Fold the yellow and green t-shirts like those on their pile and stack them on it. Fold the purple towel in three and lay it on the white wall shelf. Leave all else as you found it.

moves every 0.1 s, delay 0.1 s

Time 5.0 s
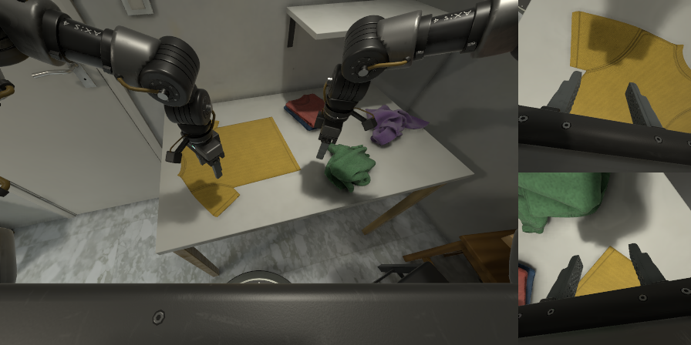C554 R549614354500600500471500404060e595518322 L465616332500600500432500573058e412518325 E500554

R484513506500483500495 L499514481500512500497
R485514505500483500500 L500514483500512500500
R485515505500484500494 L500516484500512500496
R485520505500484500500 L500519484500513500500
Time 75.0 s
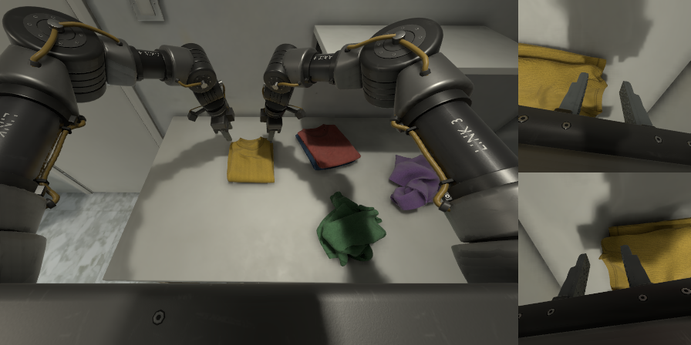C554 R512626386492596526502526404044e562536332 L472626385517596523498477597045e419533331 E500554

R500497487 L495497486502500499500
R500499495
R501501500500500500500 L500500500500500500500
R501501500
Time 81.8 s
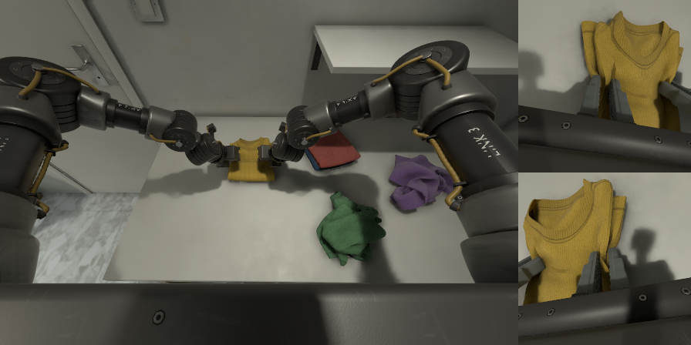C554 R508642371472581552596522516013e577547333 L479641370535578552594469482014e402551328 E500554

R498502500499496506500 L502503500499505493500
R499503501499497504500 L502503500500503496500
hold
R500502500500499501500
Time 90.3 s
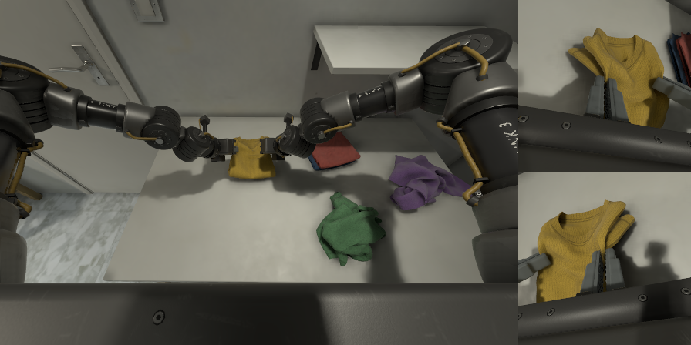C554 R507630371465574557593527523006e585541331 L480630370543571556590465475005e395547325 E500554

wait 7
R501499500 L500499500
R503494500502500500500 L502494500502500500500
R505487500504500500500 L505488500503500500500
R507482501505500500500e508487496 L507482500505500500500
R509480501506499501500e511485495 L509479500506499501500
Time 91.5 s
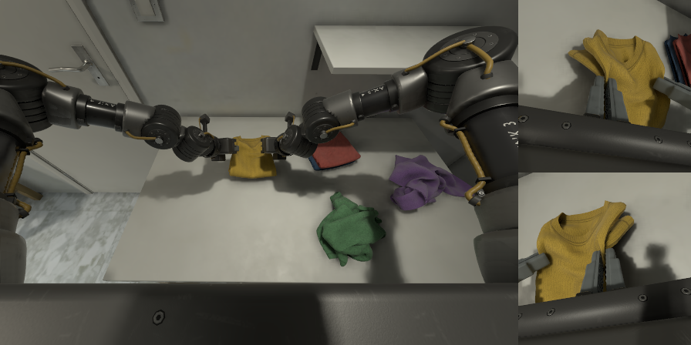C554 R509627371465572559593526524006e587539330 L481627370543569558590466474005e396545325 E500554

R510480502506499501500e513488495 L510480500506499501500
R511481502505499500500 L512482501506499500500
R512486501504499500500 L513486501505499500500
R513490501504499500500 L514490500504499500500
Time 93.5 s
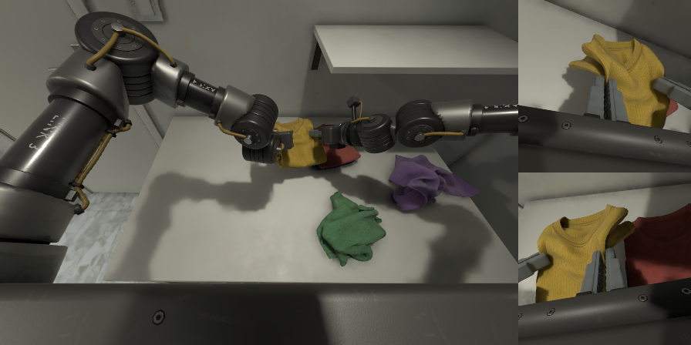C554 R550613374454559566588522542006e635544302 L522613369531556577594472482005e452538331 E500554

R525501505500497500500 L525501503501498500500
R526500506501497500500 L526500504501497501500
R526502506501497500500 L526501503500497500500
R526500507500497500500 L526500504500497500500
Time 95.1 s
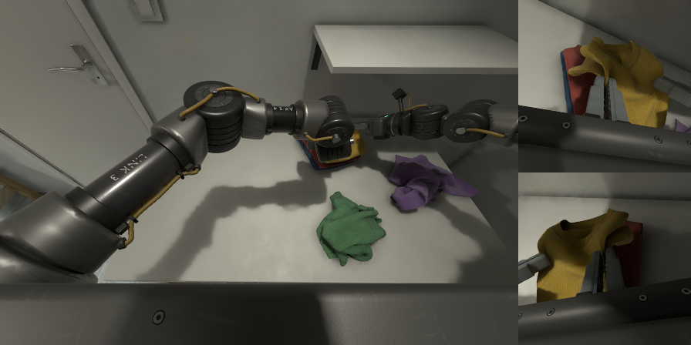C554 R584614383446558561582521553006e646546288 L558613375521555581596473494005e481559322 E500554

hold
hold
hold
hold
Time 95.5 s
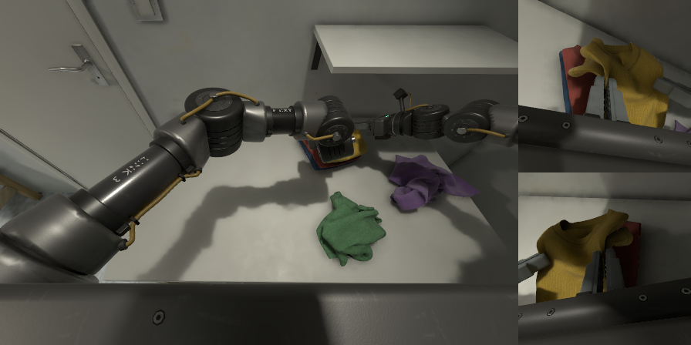C554 R584614383446558561582521553006e646547288 L558613375521555581596473494005e481559322 E500554

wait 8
R499500503501499500500 L499500503
R497500507501498501500 L498500506501501500500
R496500509501498502500 L496500510502501500500
R496500511501498502500 L495500511502501500500
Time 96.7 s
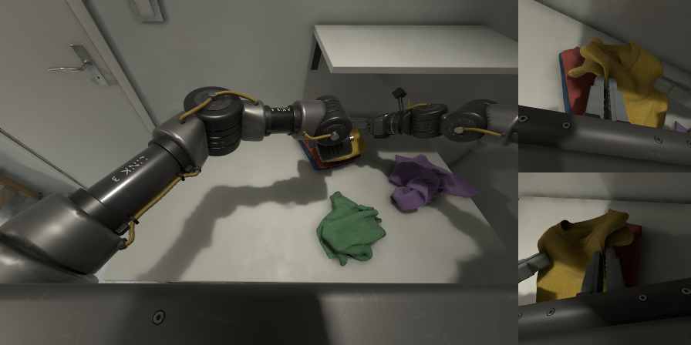C554 R583614385444556560581522555006e645547290 L557614377522554581596473493005e480559323 E500554

R496500512502498502500 L495500512502501500500
R496499513502498502500 L496499512503501500500
R496500512502498502500 L496499513503501500500
R496499512501498502500 L496500513502501500500
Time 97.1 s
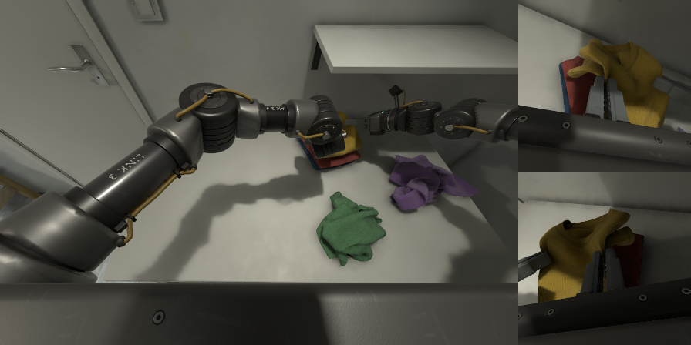C554 R582614390440553560578523558006e642549294 L556614382523551583596473490005e478558324 E500554

R495501512501497502500 L495501513501502500500
R495502513501497502500 L495502513501502499500
R496505514501497502500 L494505513
R496506514500497502500 L495507513501501499500
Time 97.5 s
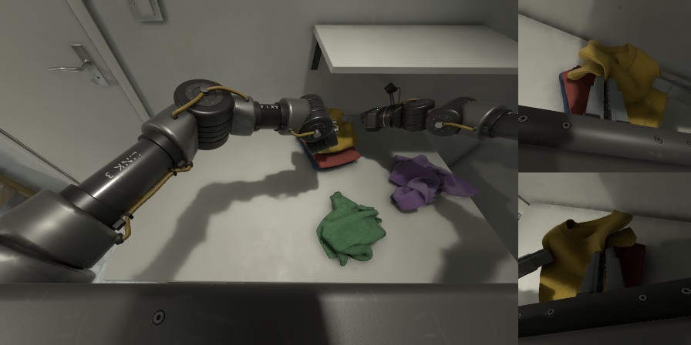C554 R580615396436551558575524561006e639552299 L554615388525550583595472488005e475557325 E500554

R496508511500498502500 L496508511502502499500
R497508508500498502500 L497508508
R498510504 L498509503500501500500
R500510500499500500500 L500510500498500499500
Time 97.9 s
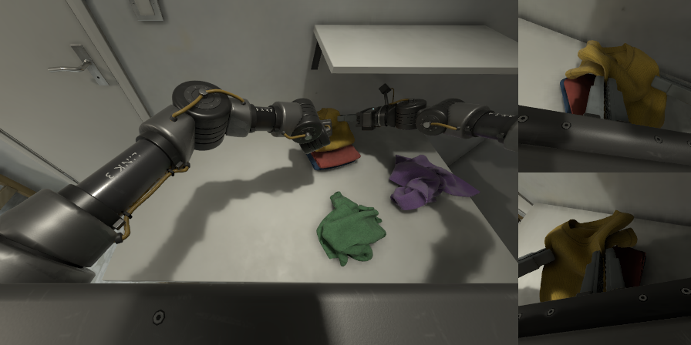C554 R579618399433550556573527563006e635555303 L552618391527549583595472486005e474559326 E500554

R501512497496500499500 L501512497496500499500
R502512495494500498500 L501513495494500498500
R501513494493500497500 L501513494493500498500
R502513494493500497500 L501513494493500498500
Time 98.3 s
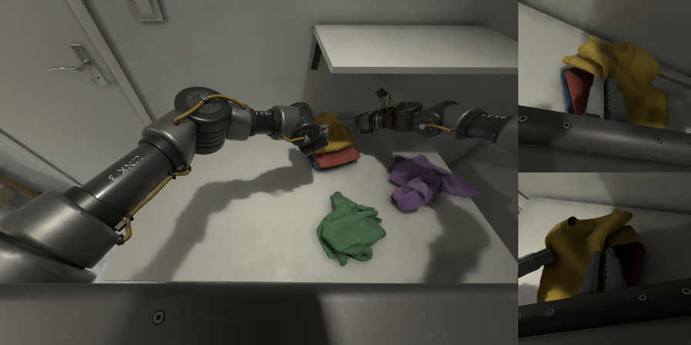C554 R580624398435555552574529561006e634556304 L553623389528554579594469488005e473562325 E500554

R502511493494500498500 L502512493493500498500
R502511493494500498500 L502511493494500498500
R502511491494500498500 L503510491495500498500
R503510491495500498500 L503510491495500499500
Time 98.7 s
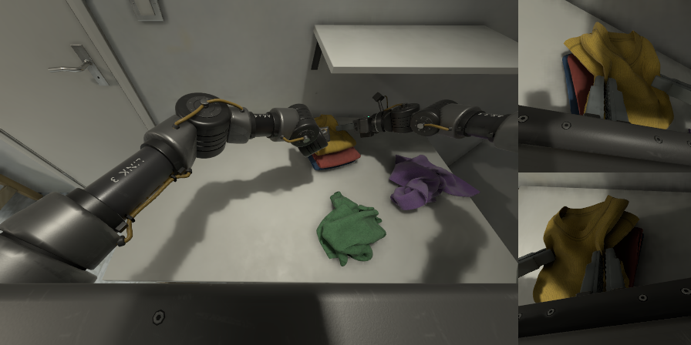C554 R580628395436561547574532558006e633555305 L554628387529560575593465491005e473565325 E500554

R503510490495500498500 L503510490495500499500
R503509490496500499500 L503509490495500499500
R503509491496500499500 L503509491496500499500
R503510493 L503510492496501500500
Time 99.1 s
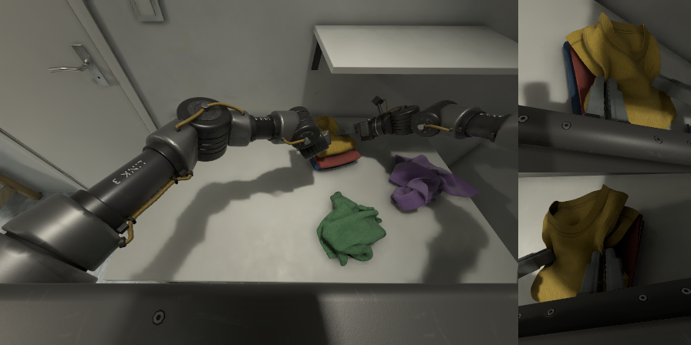C554 R581631392437564544575534557006e634555304 L555630384530562572593463493004e474566325 E500554

R503509495497499499500
L502509495497501501500
hold
hold
hold
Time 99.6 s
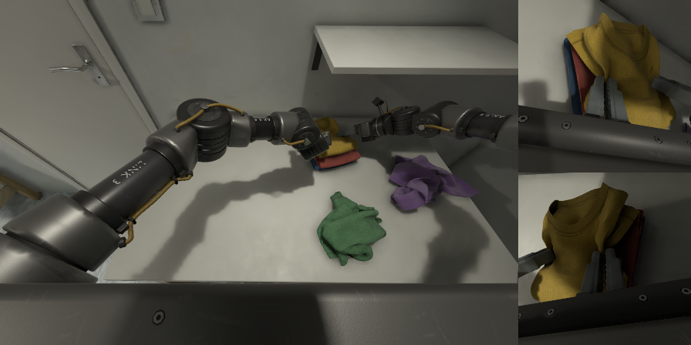C554 R582631392437564544575535557006e634555305 L555630384531562572592462494004e474566325 E500554

hold
R503506497 L502506496
R503503497 L502503496
R502498497 L502499496
R502494498 L502495497
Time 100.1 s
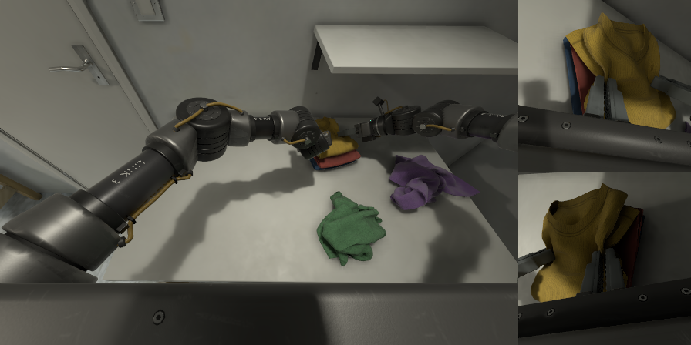C554 R582630391437565543575535556006e634554304 L555630382531564571593463494004e473566325 E500554

R501490498 L501491498
R500488499 L500488499
R499488499 L500487500
R499488500e501489500 L500488500
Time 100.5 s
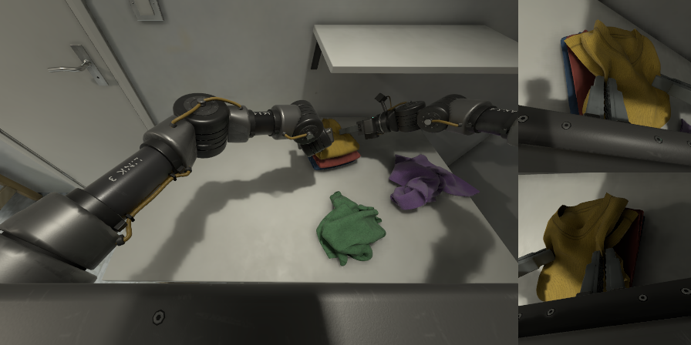C554 R582626390437565542575535556006e635551303 L555626382531564570593463494004e473563326 E500554

R500491500 L500492499
R500493500 L500494499
R500497499 L500496500
L500498500
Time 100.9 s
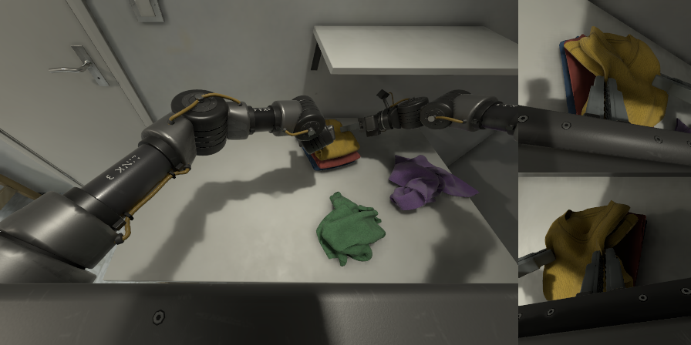C554 R582624390437566542575535556006e635549302 L555623382531564570593463494004e473562326 E500554

hold
hold
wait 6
R500500497 L500500497
R501500493499500499500 L501500493499500499500
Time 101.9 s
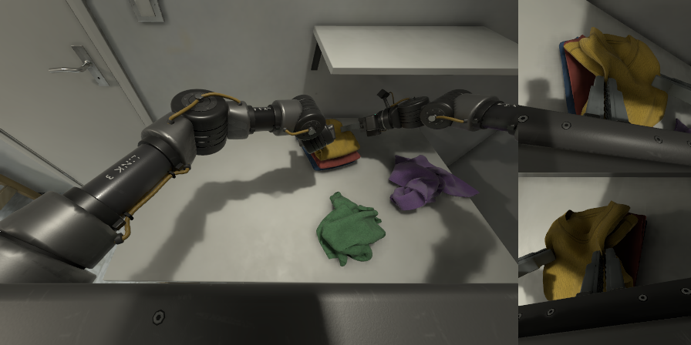C554 R582624389437566542575535556006e636549302 L556624381531565570593463494004e473562326 E500554

R502500490498500499500 L502500490498500499500
R502500490498500499500 L502500490498500499500
R501501493498500500500 L501501493498500500500
R500502496498500500500 L500503496498500500500
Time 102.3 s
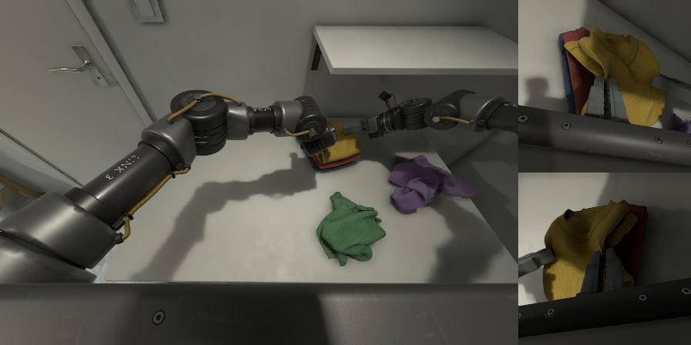C554 R583624386438567541575536555006e637548300 L556624378531566568592462495004e472562326 E500554

R500505500 L500505499
R499508502499500499500 L499508502499500499500
R498510503 L498509504
R497510504 L497510505
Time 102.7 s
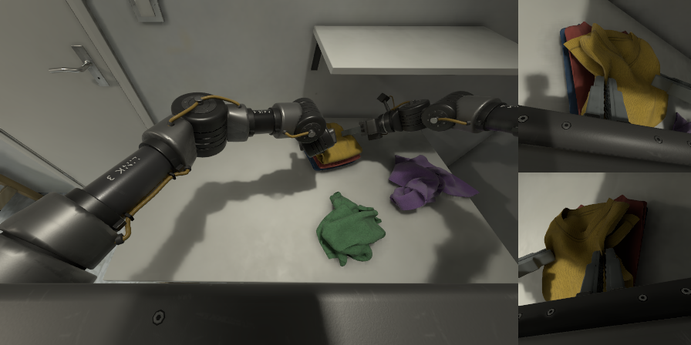C554 R582627387439568539575536555006e636549302 L556627378532567567592461495004e472564326 E500554

R498509504 L498509504499500500500
R499507503499500500500 L498508503
R499504502
hold
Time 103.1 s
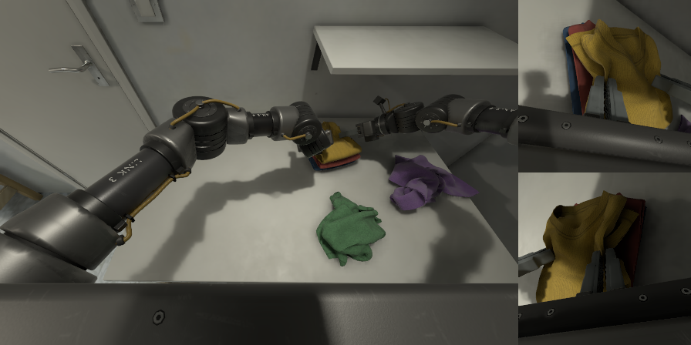C554 R582630388439569539575537554006e634551304 L555630380532567567592461495004e472566326 E500554

hold
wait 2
R501499500500500500505 L499500500500499500510
R502498501501501500512 L498499500500499500513
R502498501 L498498499501500501500
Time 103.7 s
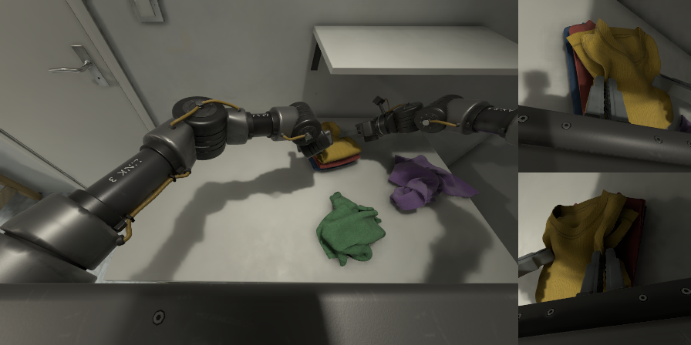C554 R582629388439569539575537554009e635551303 L555629379531567567592461496016e472566326 E500554

R502498501501500499513 L497497499501500501511
R503496501501500499500 L497496499501499501500
R504496502502501499508 L496496499501499501509
R504496502 L495497498
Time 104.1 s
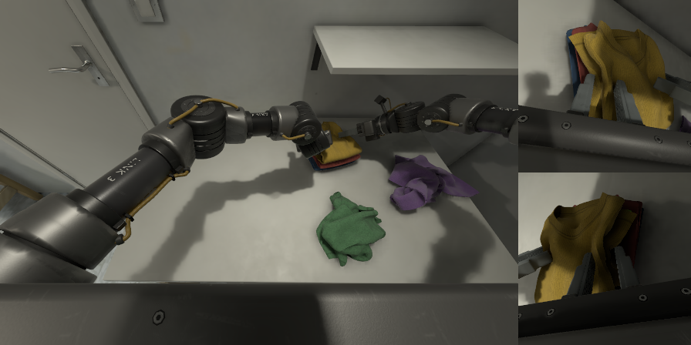C554 R583628388439569540576535554035e635550303 L554628379530567568593462496035e471565326 E500554

R505497502502501500504 L494497499501499501503
R506497502502501500500 L493497499501499502500
R508498502502502499500 L492498497501499502500
R512498503503502498500 L488499496502499502500
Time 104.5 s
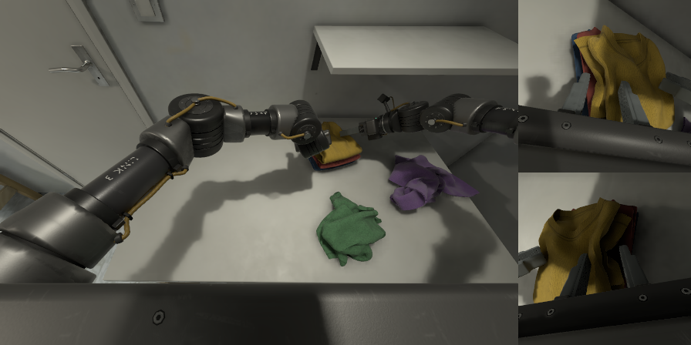C554 R586627389440568543577533554041e636550301 L551627378528567569593464496041e470564326 E500554

R514499504504502498503 L484499495503498503503
R517499504505503498500 L483499494504498503500e493497504
R519499502505503499500 L484498491504499503500
R519496496505502499500 L489496486503499502500
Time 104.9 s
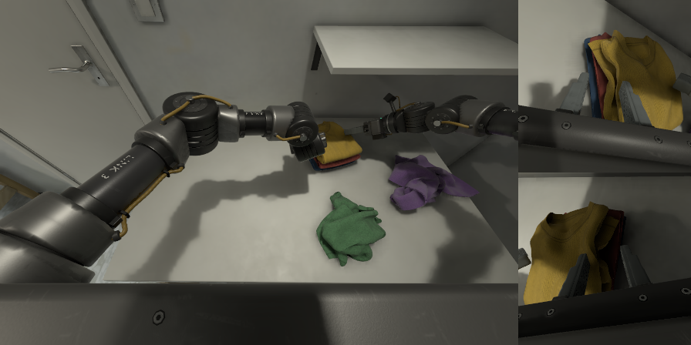C554 R592627391444567549580528553044e639551298 L545626376524564573595468497044e467563328 E500554

R518492491504502499505 L494492481502498502505
R518487485503502499500 L495488476502498502500
R519484480 L495485472501498503503
R520482476501502499500 L493483471e514488496
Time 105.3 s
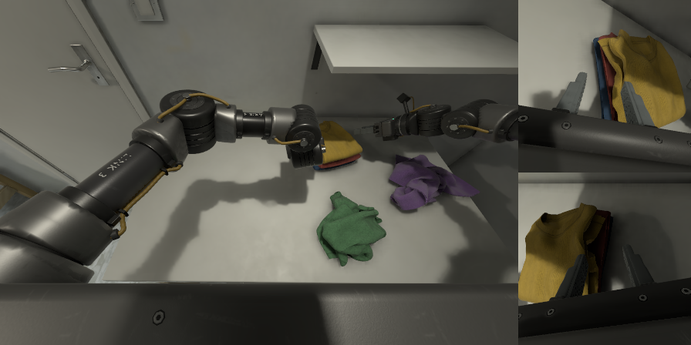C554 R600623386446565554582524552049e645548289 L542622368521562575595470497052e468563327 E500554

R521482472500503498505 L491482471498498502503e520457496
R524482466498506497500 L482482471494498502500e514437497
R526481460496509496503e521497453 L472482471490497503500e502434497
R525481454493511496500 L464482471487497503500e489439498
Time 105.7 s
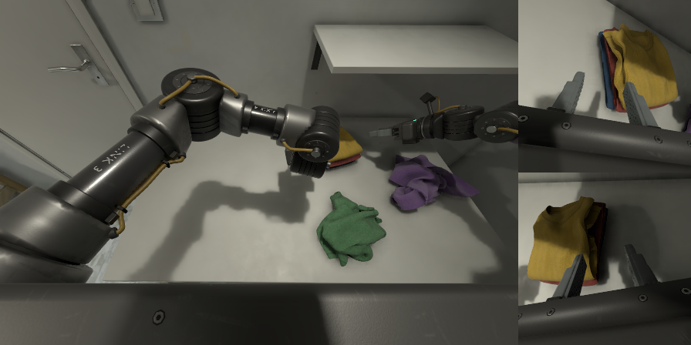C554 R609615374452567557586522546057e653545273 L536615356519566573596473500055e472543326 E500554

R522481453491511496500 L461482472485497503505e481442497
R518483456490511496500 L463484473484497503500e477446496
R513487461489511497504 L468486474484497503500e479453493
R506490468489511499500 L476488476486497502500e485461491
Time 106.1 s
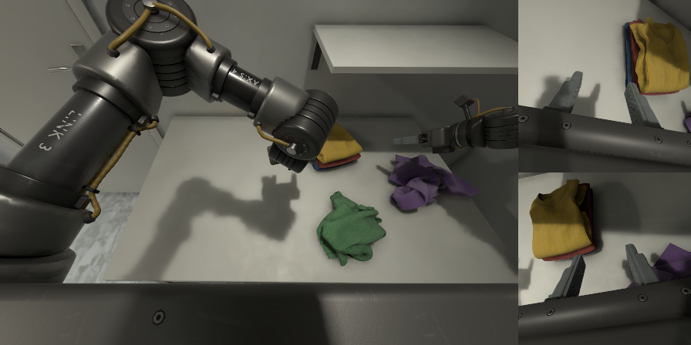C554 R618608355465576555593522529061e659546256 L522608345514580559597477509060e464522325 E500554

R500494473489510500500 L482490478488496502503e490468490
R497495477488510501500 L486491479490495501500e494471489
R496495478487511502504 L487492480490494501500e495474489
R495495478486512503500 L487492480490494501500e492480493
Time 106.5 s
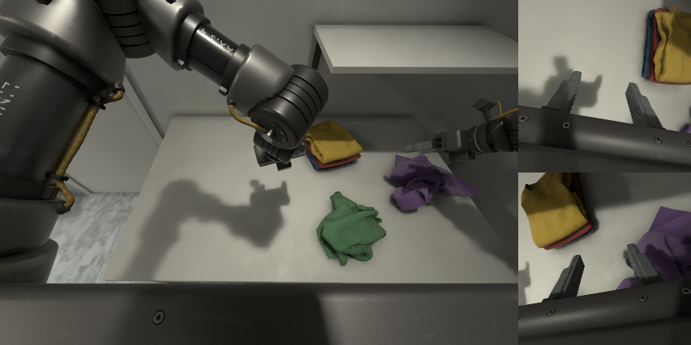C554 R618605344472583548596526512065e659545254 L515604336509588547596480518063e460509320 E500554

R495496479485512504500 L487492480490494501503
R495496480484512504500 L488492481491493500500
R496497481484512504500 L489493482491493500500
R496497482484513504500 L490493483491493500500
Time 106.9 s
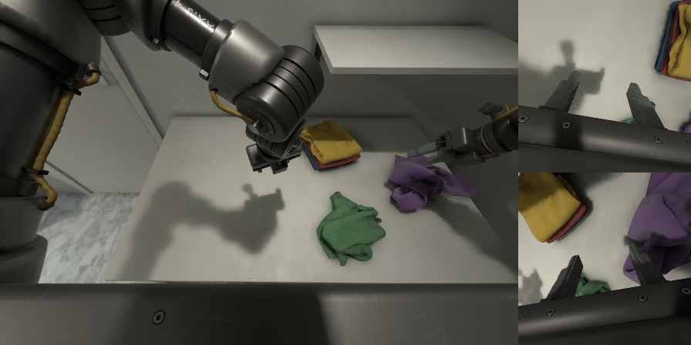C554 R616604335474590534594531489065e658542256 L509601328505593536594484529066e456505320 E500554

R496497482485513505504 L491494484492493500503
R496496484486511504500 L492495485493493500500
R496497485487510504500 L492495486493493500500
R497498487488509504500 L493495488493494500500
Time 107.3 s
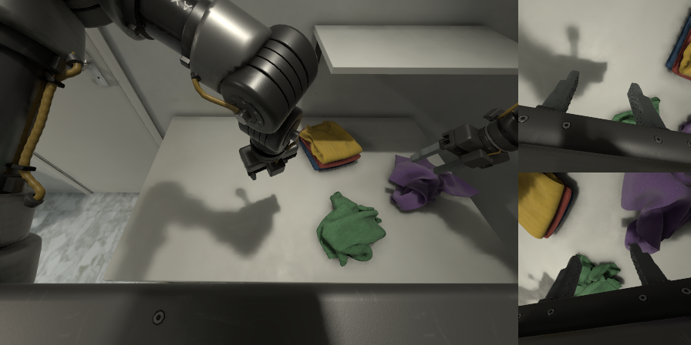C554 R614603328473594520589532467069e657540259 L506599322502597526591488540069e452504320 E500554

R497499489489509503500 L494496489494495500500
R498499491491507502500 L495497491496496500500
R498498492494505502500 L496498493497497500500
R499499495496503501500 L497499496
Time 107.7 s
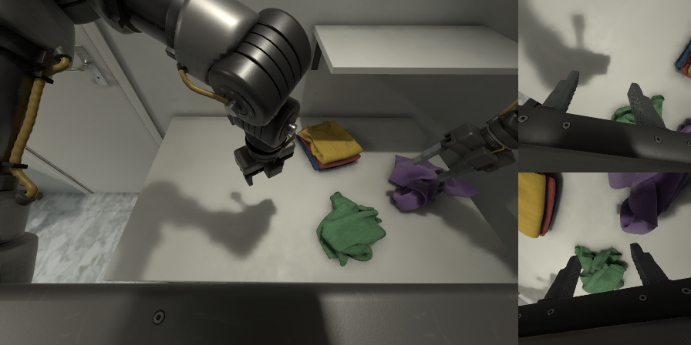C554 R613602324471595510582530452069e657539261 L503597317500598519588491547069e450504320 E500554

L499499498
hold
hold
hold
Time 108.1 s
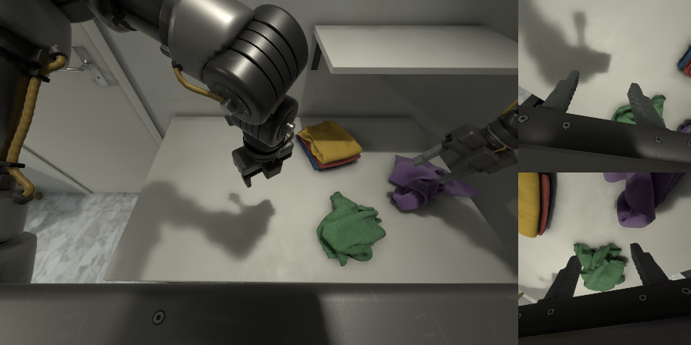C554 R613602323470595508581529450069e657538261 L503597317500598518587491548069e449503320 E500554

R496501499500503500500
R493502499498507499497
R490503500497510498500
R489503501497512498500
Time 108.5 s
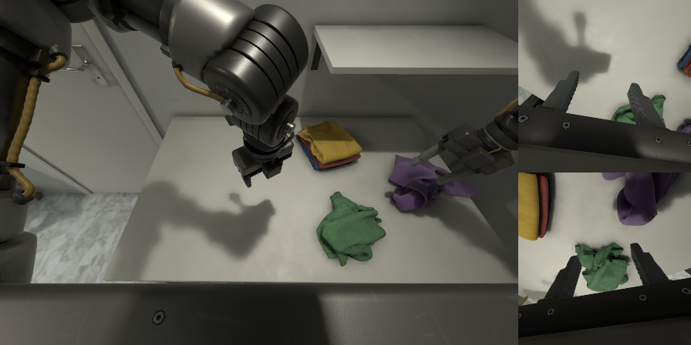C554 R611603323472596508577527443066e656538263 L503597317500598518587491548069e449503320 E500554

R487504500496514498500
R487504499496515498496
R486504499496515498500
R485504499495516498497
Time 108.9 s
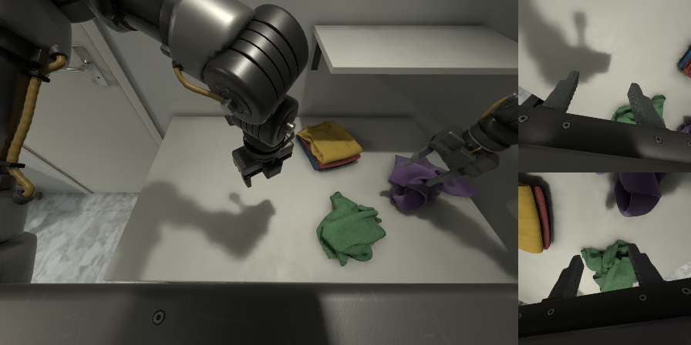C554 R605604323477597508564522426062e655536267 L503597317500598518587491548069e449503320 E500554

R484505500495517498500
R483506500495518498500e492490516
R484506499495518498500
R484505499495519497495
